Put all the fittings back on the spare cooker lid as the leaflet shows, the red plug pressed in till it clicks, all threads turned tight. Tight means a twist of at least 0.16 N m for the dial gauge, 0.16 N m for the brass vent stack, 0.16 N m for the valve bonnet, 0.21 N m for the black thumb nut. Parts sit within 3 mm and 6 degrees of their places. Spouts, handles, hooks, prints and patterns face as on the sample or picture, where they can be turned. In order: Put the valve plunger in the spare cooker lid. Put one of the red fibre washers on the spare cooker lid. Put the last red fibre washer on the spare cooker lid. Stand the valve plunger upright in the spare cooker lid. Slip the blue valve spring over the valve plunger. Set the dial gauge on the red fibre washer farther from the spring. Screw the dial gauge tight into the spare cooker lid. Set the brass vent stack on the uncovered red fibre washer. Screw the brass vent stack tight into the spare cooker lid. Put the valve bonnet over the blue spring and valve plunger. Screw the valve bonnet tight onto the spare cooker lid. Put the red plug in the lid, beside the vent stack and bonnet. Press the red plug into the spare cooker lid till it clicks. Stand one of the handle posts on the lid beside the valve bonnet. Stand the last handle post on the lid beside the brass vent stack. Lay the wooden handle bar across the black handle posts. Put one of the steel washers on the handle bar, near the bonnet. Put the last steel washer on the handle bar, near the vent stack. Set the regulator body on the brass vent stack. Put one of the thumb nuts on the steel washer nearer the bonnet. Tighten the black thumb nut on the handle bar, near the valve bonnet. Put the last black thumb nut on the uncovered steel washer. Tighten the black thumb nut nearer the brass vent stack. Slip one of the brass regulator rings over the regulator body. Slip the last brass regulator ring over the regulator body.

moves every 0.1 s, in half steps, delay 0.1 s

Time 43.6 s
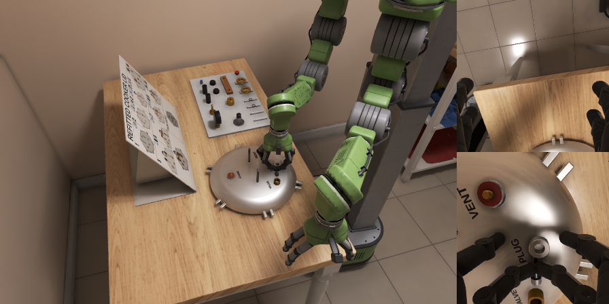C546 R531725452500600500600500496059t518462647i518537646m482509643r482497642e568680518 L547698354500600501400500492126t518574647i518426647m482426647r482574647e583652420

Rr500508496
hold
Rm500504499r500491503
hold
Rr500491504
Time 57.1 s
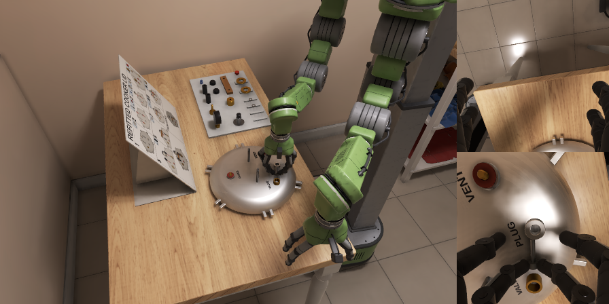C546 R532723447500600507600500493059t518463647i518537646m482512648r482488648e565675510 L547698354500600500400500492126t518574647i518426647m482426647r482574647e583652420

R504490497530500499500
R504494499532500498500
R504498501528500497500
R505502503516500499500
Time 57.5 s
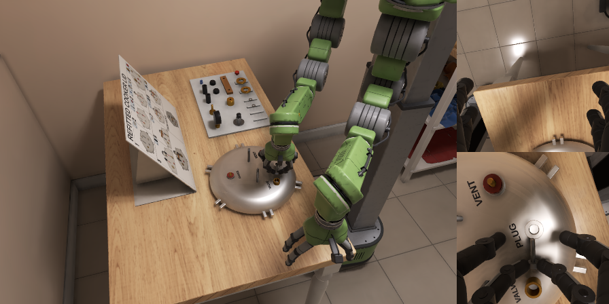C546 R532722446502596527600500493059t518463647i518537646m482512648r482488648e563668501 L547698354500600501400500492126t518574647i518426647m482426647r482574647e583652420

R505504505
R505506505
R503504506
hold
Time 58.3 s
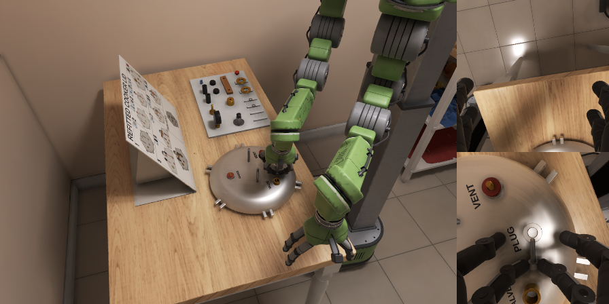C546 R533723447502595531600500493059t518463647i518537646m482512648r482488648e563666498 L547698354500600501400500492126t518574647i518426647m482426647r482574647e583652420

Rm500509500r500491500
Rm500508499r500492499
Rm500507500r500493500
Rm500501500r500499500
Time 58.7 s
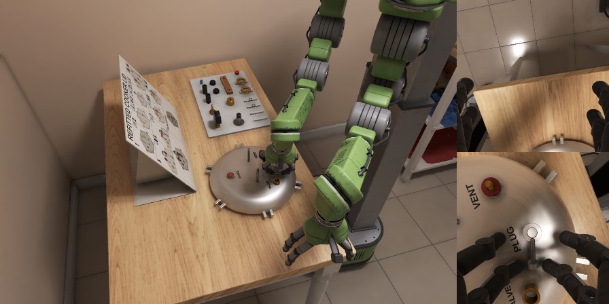C546 R533723447502595531600500493059t518463647i518537646m482520647r482480647e563666498 L547698354500600501400500492126t518574647i518426647m482426647r482574647e583652420

Rm500499500r500501500
Rm500497499r500503499
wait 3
R501498506496500501500
R502496512490500500500
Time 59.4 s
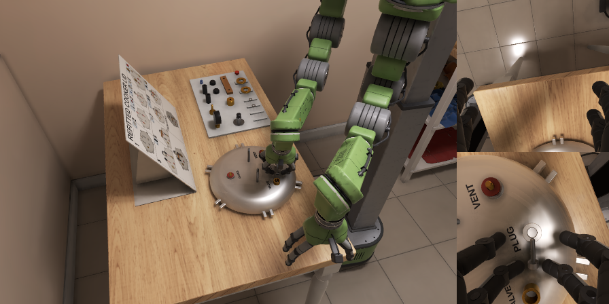C546 R533723447502595531600500493059t518463647i518537646m482518647r482482647e563666499 L547698354500600501400500492126t518574647i518426647m482426647r482574647e583652420

R503498518480498500500
R502500524474498501500e516540558
R503504526472500503500e517540562
R504504524474500503500e516536558
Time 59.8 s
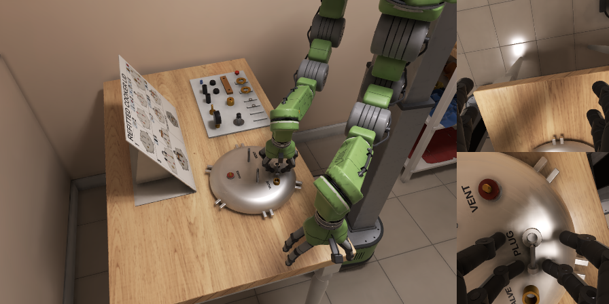C546 R533723450501599516600500494059t518463647i518537646m482518647r482482646e566674511 L547698354500600501400500492126t518574647i518426647m482426647r482574647e583652420

R503504516482500501500
R501504508490500500500
R501502504
R501500504498500500500
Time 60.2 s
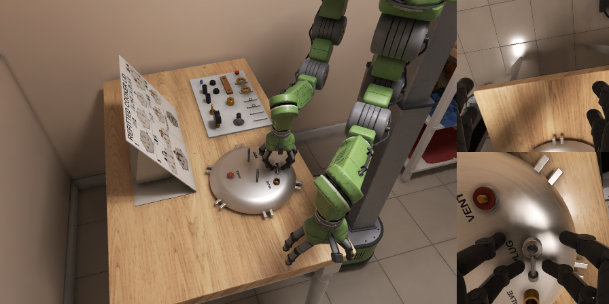C546 R533724453500600504600500494059t518463647i518537646m482518647r482482646e568678517 L547698354500600501400500492126t518574647i518426647m482426647r482574647e583652420

hold
hold
Rm500491500r500509500
Rm500490499r500510499
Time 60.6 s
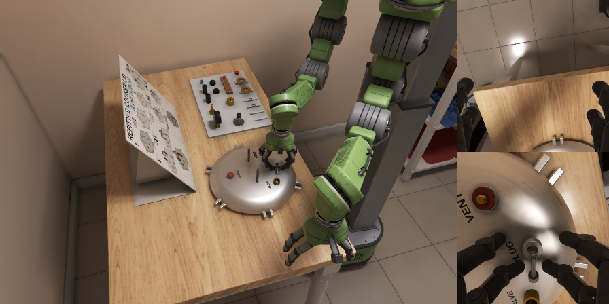C546 R533724453500600503600500494059t518463647i518537646m482518647r482482646e568678518 L547698354500600501400500492126t518574647i518426647m482426647r482574647e583652420

Rm500490499r500510499
Rm500494499r500506499
Rm500494499r500505499
Rm500492498r500508498
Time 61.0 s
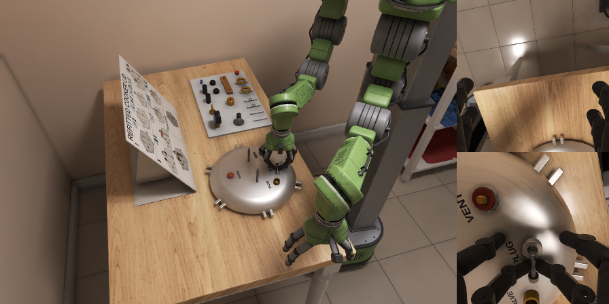C546 R533724453500600503600500494059t518463647i518537646m482509647r482491647e568678518 L547698354500600501400500492126t518574647i518426647m482426647r482574647e583652420

Rm500489496r500511496
Rm500487495r500513495
Rm500485493r500515493
Rm500484492r500516492
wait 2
R502484500
R502470500
R500464500500498500500
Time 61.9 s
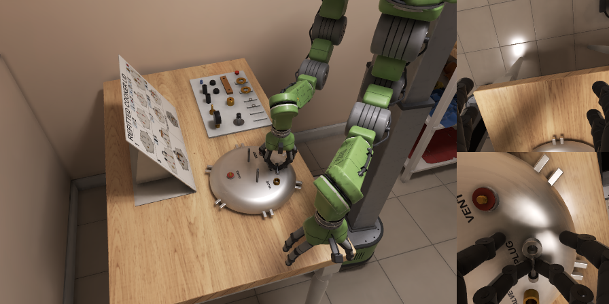C546 R533722452500600503600500494059t518463647i518537646m482508647r482492646e568677517 L547698354500600501400500492126t518574647i518426647m482426647r482574647e583652420

R498466498500490500500
R495470495500474500500
R495474493500456500500
R492476491500438500500
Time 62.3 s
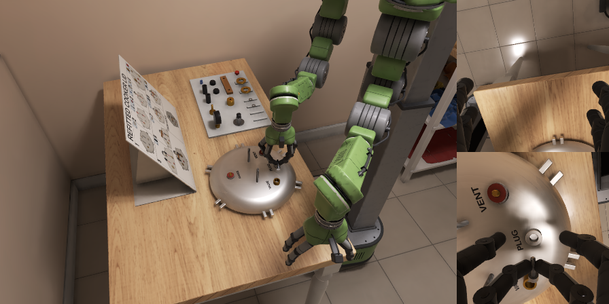C546 R532716451500600503600500508059t518463647i518537646m482508647r482492646e567674515 L547698354500600501400500492126t518574647i518426647m482426647r482574647e583652420

R490476490500424500500
R489480486500418502500
R489482484503416504500
R493482481508416509500
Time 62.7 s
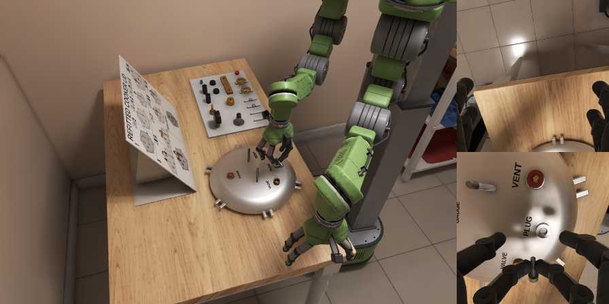C546 R530711448498600503579500561059t518463647i518537646m482508647r482492646e566668512 L547698354500600501400500492126t518574647i518426647m482426647r482574647e583652420

R496484478511416518500
R502486477514416532500
R506486477514416542500
R509488480507418550500
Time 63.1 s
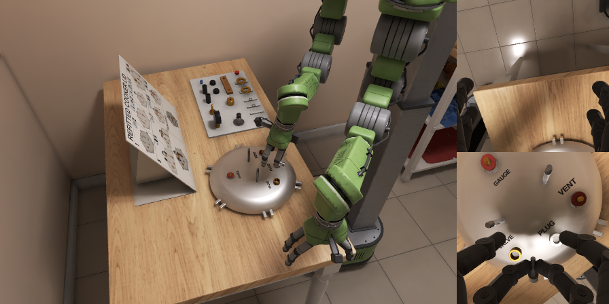C546 R528708443477597506527501596059t518463647i518537646m482508647r482492646e571666510 L547698354500600501400500492126t518574647i518426647m482426647r482574647e583652420

R509492484499418551500
R510496486491418552500
R510500488484422549500
R509504492480436546500
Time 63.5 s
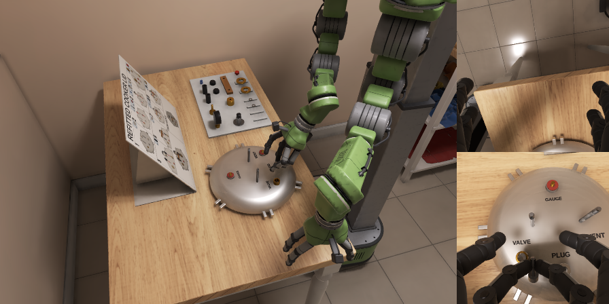C546 R529706438446581479465501594059t518463647i518537646m482508647r482492646e580677527 L547698354500600501400500492126t518574647i518426647m482426647r482574647e583652420

R509506496473452545500
R510508498469470544500
R508510499467486540500
R508516501466496538500
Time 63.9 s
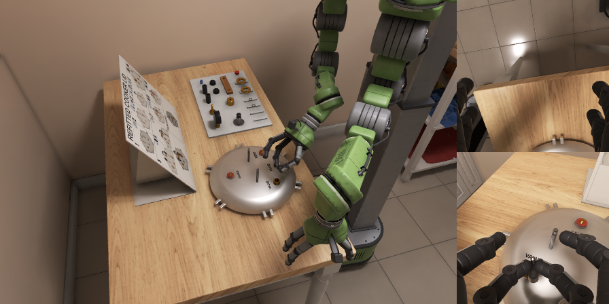C546 R530707436434554448438499578059t518463647i518537646m482508647r482492646e585685545 L547698354500600501400500492126t518574647i518426647m482426647r482574647e583652420

R508518501466500538500
R506522501471500533500
R506522499478500524500
R504522501484500515500
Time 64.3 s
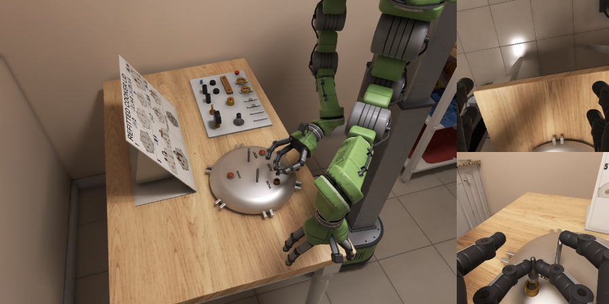C546 R531710435425523439437500577059t518463647i518537646m482508647r482492646e585688550 L547698354500600501400500492126t518574647i518426647m482426647r482574647e583652420

R502518502491500508500
R502510502
hold
hold
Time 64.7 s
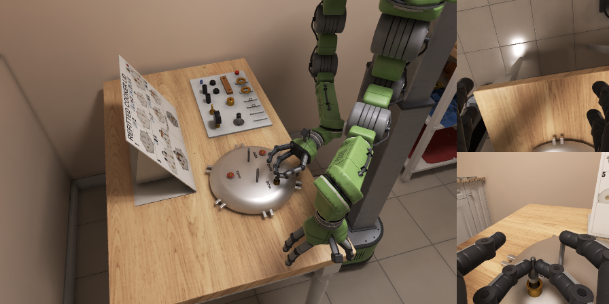C546 R532713435424515437437501577059t518463647i518537646m482508647r482492646e585689550 L547698354500600501400500492126t518574647i518426647m482426647r482574647e583652420

R500500502
R500504502
R499506504
R499508504
R500508502
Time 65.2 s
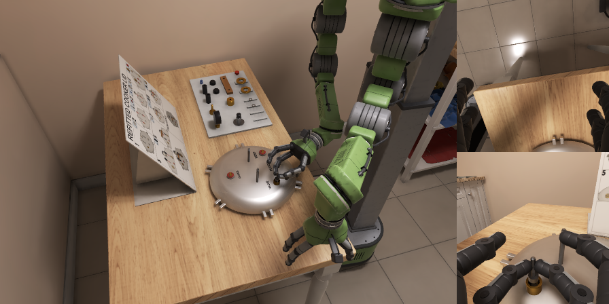C546 R532714435424516437437501577059t518463647i518537646m482508647r482492646e585689550 L547698354500600501400500492126t518574647i518426647m482426647r482574647e583652420

R502508502
R502508502
R500510502
R500510502
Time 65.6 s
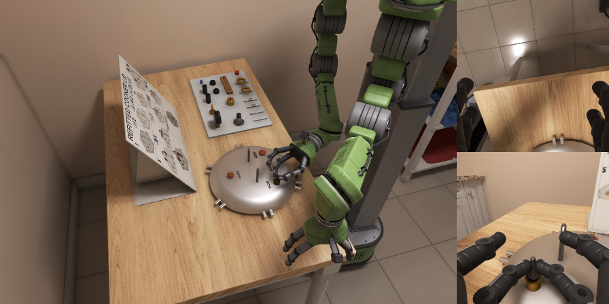C546 R532716435424516437437501577059t518463647i518537646m482508647r482492646e585690549 L547698354500600501400500492126t518574647i518426647m482426647r482574647e583652420

R502508502
R502506502
hold
R501502504
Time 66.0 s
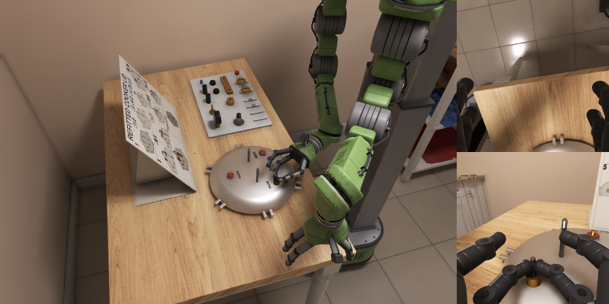C546 R532718435424515437437501577059t518463647i518537646m482508647r482492646e585690549 L547698354500600501400500492126t518574647i518426647m482426647r482574647e583652420

hold
hold
Rm500509500r500491500
Rm500507499r500493499
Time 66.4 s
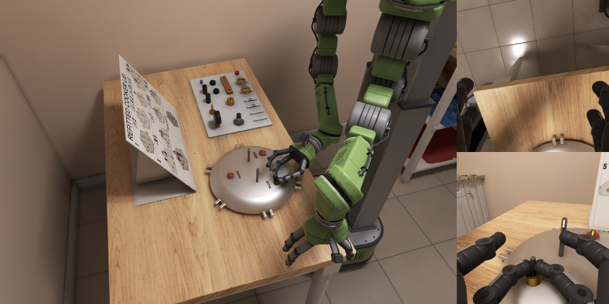C546 R532718435424515437437501577059t518463647i518537646m482508646r482492646e585690549 L547698354500600501400500492126t518574647i518426647m482426647r482574647e583652420

Rm500507499r500493499
Rm500509500r500491500
Rm500509501r500492501
Rm500506501r500495501
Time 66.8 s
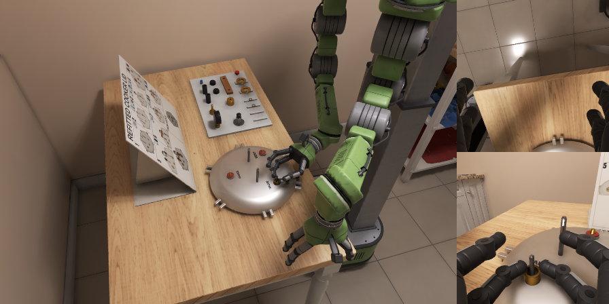C546 R531719435424516437437501577059t518463647i518537646m482517646r482482646e585690549 L547698354500600501400500492126t518574647i518426647m482426647r482574647e583652420

hold
hold
hold
R503486504t500498493i500501492m500517493r500483493
R503470508502500500500t500503488i500495485m500511485r500488485
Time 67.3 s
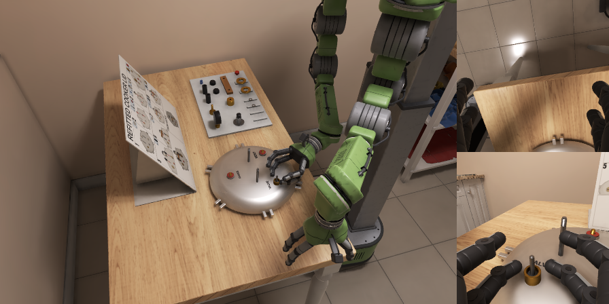C546 R532718435424516437437501577059t518463647i518537646m482522646r482479646e585690549 L547698354500600501400500492126t518574647i518426647m482426647r482574647e583652420

R500458514509500492500t500506485i500494486m500508485r500492485
R495450519515502483500t500508489i500492491m500497490r500502490
R487444531521502472500t500506495i500490497m500492497r500508497
R481440540530500462500i500490499m500490499r500510499
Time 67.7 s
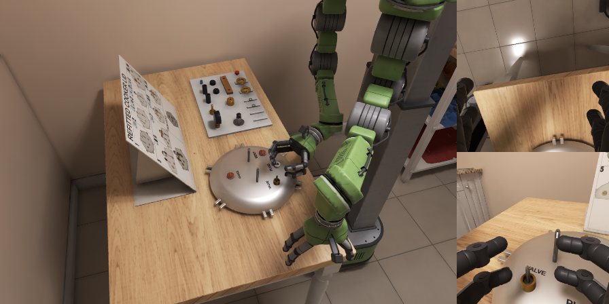C546 R531709438425528440437500578044t518470631i518529631m482529631r482471631e586687553 L547698354500600501400500492126t518574647i518426647m482426647r482574647e583652420

R473442554535500457500t500503500i500495500m500495500r500505500
R465446565537500455500t500506500i500495500m500495500r500505500
R455454577537500455500t500507500r500503500
R448460586537500455500t500504500m500497500r500503500
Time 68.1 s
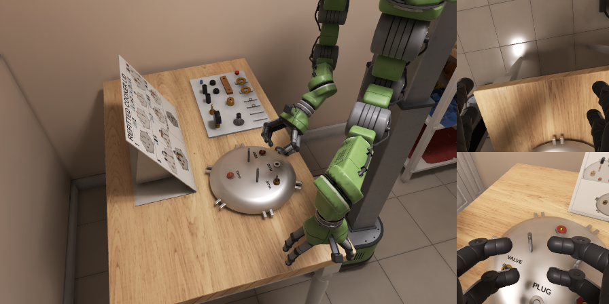C546 R524698451440564451437501578030t518475631i518521631m482521631r482478631e585680551 L547698354500600501400500492126t518574647i518426647m482426647r482574647e583652420

R443470593539500455500t500504500
R439478594539504455500t500499499i500498499m500498499r500502499
R438486596537516455500t500502498i500495498m500495498r500505498
R436492599534528453500t500500499i500499500m500499500r500501500
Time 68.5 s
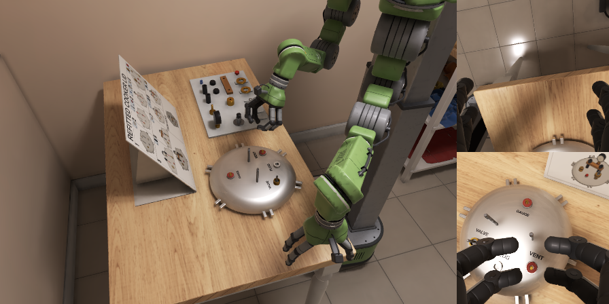C546 R513693471466590472438501579024t518479631i518519630m482519630r482481630e576669540 L547698354500600501400500492126t518574647i518426647m482426647r482574647e583652420

R435496603530548452500t500503499i500497499m500497499r500503499
R436500609523566455500t500502501i500502501m500502501r500498501
R439502614514580467500i500502501m500502501
R442504618508592478500
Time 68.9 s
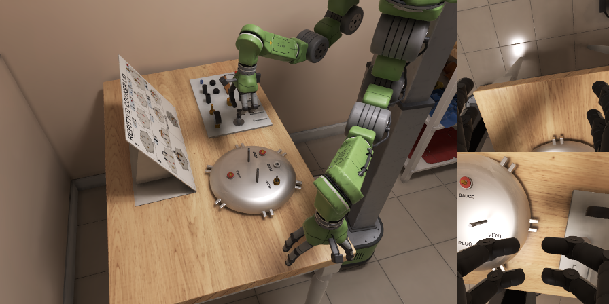C546 R499693494494600496473502596020t518481630i518517630m482517630r482483630e562657536 L547698354500600501400500492126t518574647i518426647m482426647r482574647e583652420

R444506618504596489500
R448508617502596498500e475502529
R451510616502596502500e481500530
R453512614502596502500e477498530
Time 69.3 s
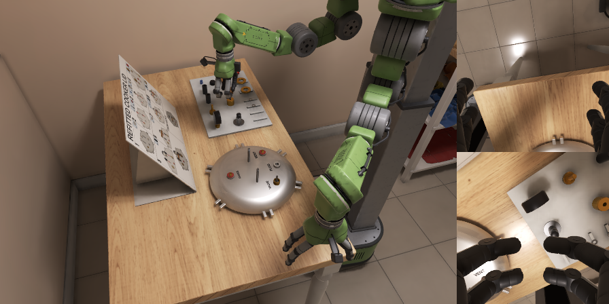C546 R487694519501600499542501591021t518481630i518519631m482518631r482482630e556656542 L547698354500600501400500493126t518574647i518426647m482426647r482574647e583652420

R455516612502596500500e473498529
R456520609504596499500e473502529
R458520607504596501500
R460522605502594502500
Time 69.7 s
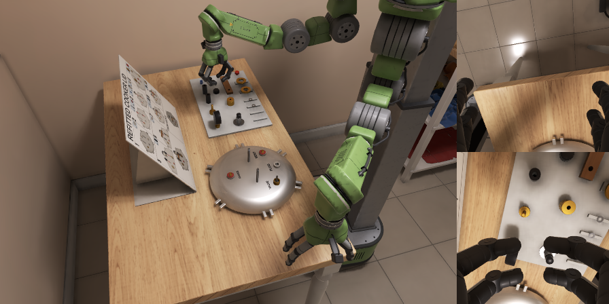C546 R477698542501600499592500540021t518481630i518519631m482518631r482482630e550657549 L547698354500600501400500492126t518574647i518426647m482426647r482574647e583652420

R461526600502594502500
R462530596502594500500
R461534592502596500500
R461538588502594502500
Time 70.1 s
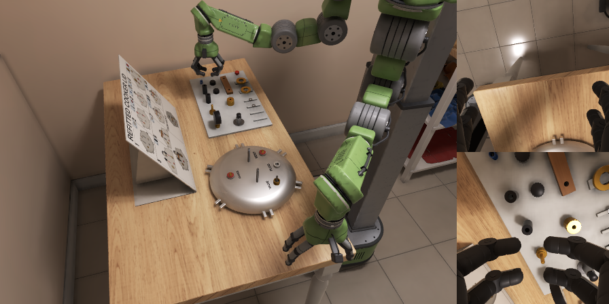C546 R469704563501600499595499469021t518481630i518519631m482519631r482482630e541661557 L547698354500600501400500492126t518574647i518426647m482426647r482574647e583652420

R462542584502592502500
R461548578502590502500
R462554572502578502500
R465560567502564502500
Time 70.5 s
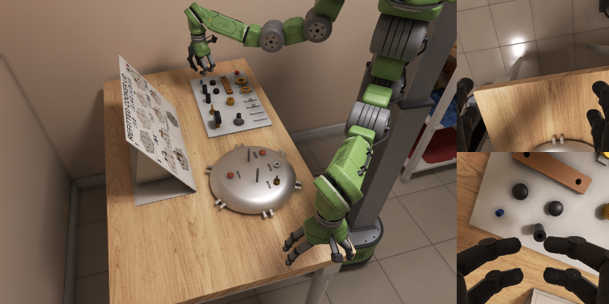C546 R461712579501600499560498420021t518481630i518519631m482519631r482482630e534663563 L547698354500600501400500492126t518574647i518426647m482426647r482574647e583652420

R473562552502544502500
R480558536503528504500
R489546520
R496532511500504502500
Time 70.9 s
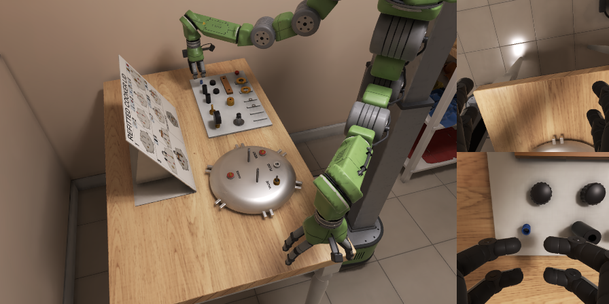C546 R454727592501600499526499404021t518481630i518519631m482519631r482481630e527663569 L547698355500600500400500492126t518574647i518426647m482426647r482574647e583652420

R499516504500500502500
R500504500
hold
hold
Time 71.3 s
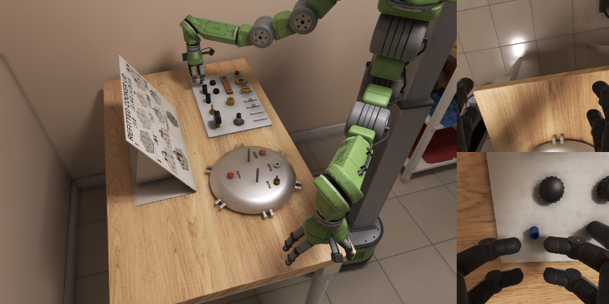C546 R454730593500600500526500403021t518481630i518519631m482519631r482481630e527663569 L547698355500600500400500492126t518574647i518426647m482426647r482574647e583652420

hold
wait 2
R504498497
hold
hold
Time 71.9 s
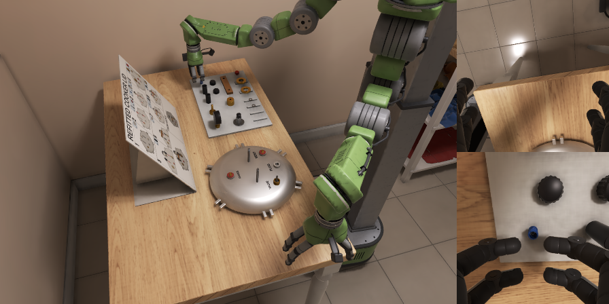C546 R454730592500600500526500404021t518481630i518519631m482519631r482482630e527663569 L547698355500600500400500492126t518574647i518426647m482426647r482574647e583652420

hold
R502514502
R502528502
R502528502
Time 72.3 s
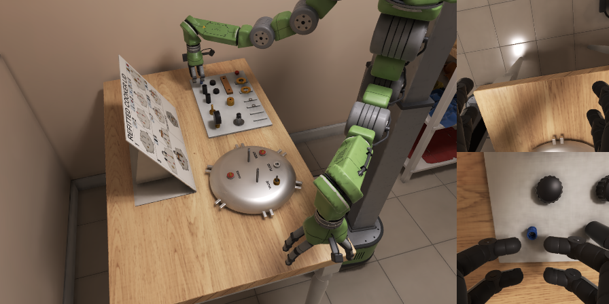C546 R454732592500600500526500404021t518481630i518519631m482519631r482482630e527664569 L547698354500600500400500492126t518574647i518426647m482426647r482574647e583652420

R502522502
R502512500
hold
hold
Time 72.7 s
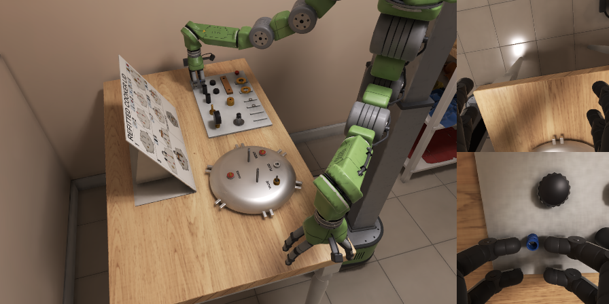C546 R454736592500600500526500404021t518481630i518519631m482519631r482481630e527664569 L547698355500600500400500492126t518574647i518426647m482426647r482574647e583652420

hold
Rt500505500i500495500m500495500r500505500
hold
Rt500505500i500495500m500495500r500505500
Rt500503500i500496500m500496500r500504500
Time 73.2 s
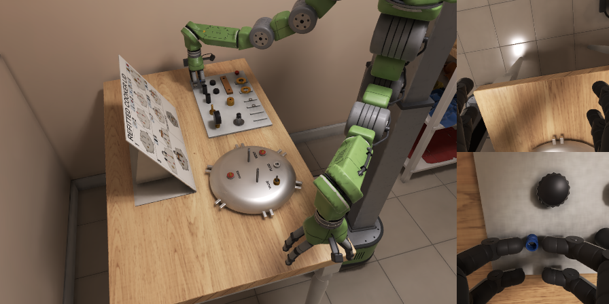C546 R454736592500600500526500404013t518486630i518515631m482515631r482485630e527664569 L547698355500600500400500492126t518574647i518426647m482426647r482574647e583652420

Rt500500501i500499500m500499500r500501500
Rt500500499i500497498m500497498r500503498
Rt500501498i500495497m500496497r500504498
hold
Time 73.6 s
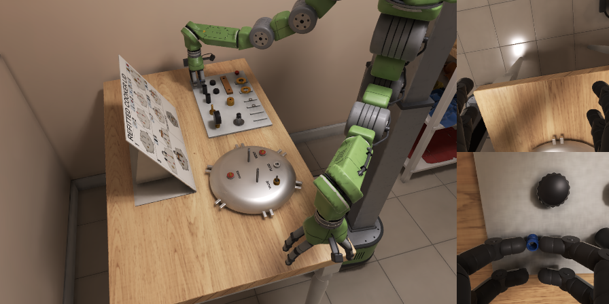C546 R454736592500600500526500404011t518486631i518513630m482512630r482488630e527664569 L547698355500600500400500492126t518574647i518426647m482426647r482574647e583652420

Rt500503499i500495499m500496499r500504499
hold
Rt500504499
Ri500495498m500498500r500502500
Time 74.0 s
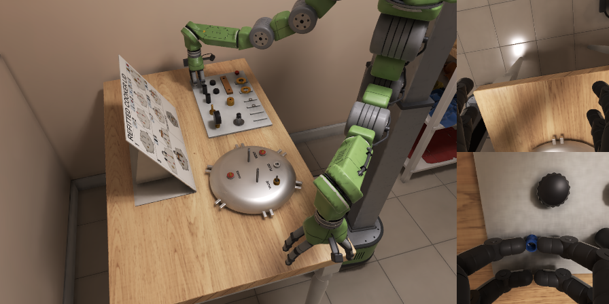C546 R454736592500600500526500404009t518487630i518512631m482508628r482492628e527664569 L547698355500600500400500492126t518574647i518426647m482426647r482574647e583652420

Rt500504498i500494497
R502486500
R504466497t500503499i500496498m500500501r500500501
R512450478i500496499m500501501r500499501
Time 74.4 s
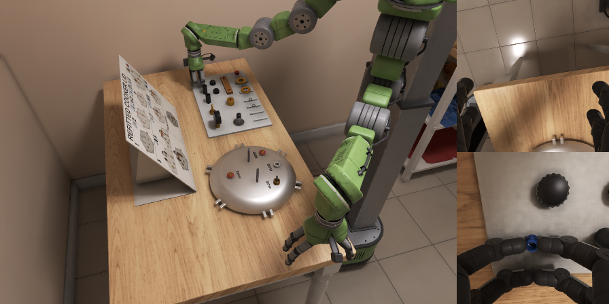C546 R454734592500600500526500404009t518487630i518512631m482507629r482493629e528664569 L547698355500600500400500492126t518574647i518426647m482426647r482574647e583652420

R529444444t500502500i500497499
R542446415m500501500r500498500
R549452398t500501499i500497499
R552460389500500498500
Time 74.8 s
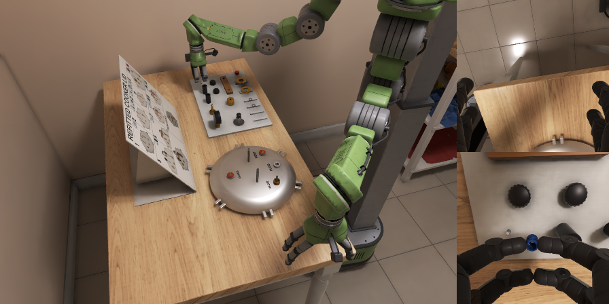C546 R460723579499600500526500404009t518487631i518512631m482508629r482492630e537670560 L547698355500600500400500492126t518574647i518426647m482426647r482574647e583652420

R553466387i500498499m500501501
R553472387r500499501
R553474385
R553476385m500501500
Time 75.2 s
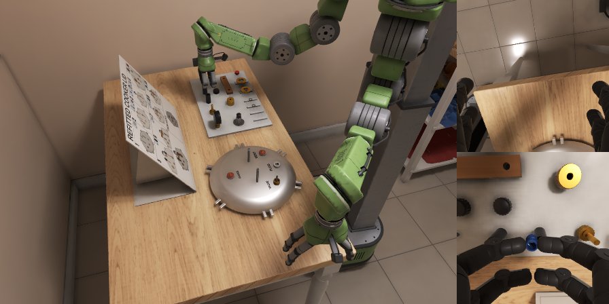C546 R471716554499600501526501404010t518487631i518512631m482509630r482490630e547673550 L547698354500600500400500492126t518574647i518426647m482426647r482574647e583652420

R555478385
R555480387
R555482385
R555482385
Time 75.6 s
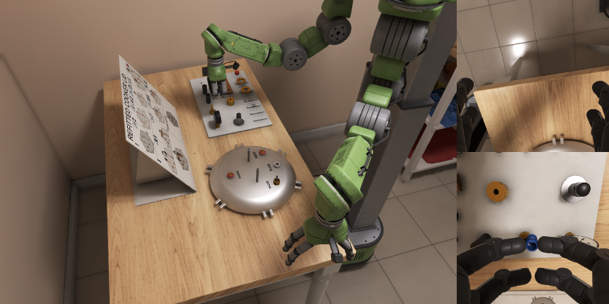C546 R483711529499600501526501404010t518487631i518512631m482510630r482490630e555674543 L547698354500600501400500492126t518574647i518426647m482426647r482574647e583652420

R555484385
R555486385i500497498r500501499
R555488387
R555488387
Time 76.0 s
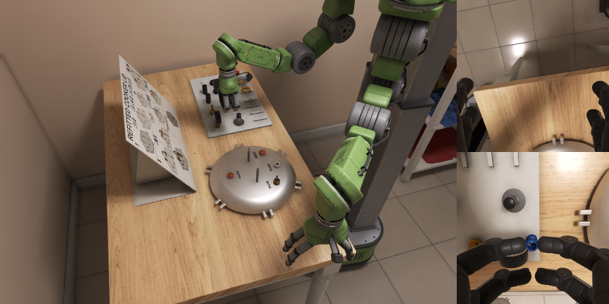C546 R493708507499600501526501404010t518487631i518512631m482510630r482490630e558673537 L547698354500600501400500492126t518574647i518426647m482426647r482574647e583652420

R555490385t500502499i500497498m500499499
R555492387t500503499i500496498m500498499r500501500
R555494387r500502499
R555498385i500495498m500498499
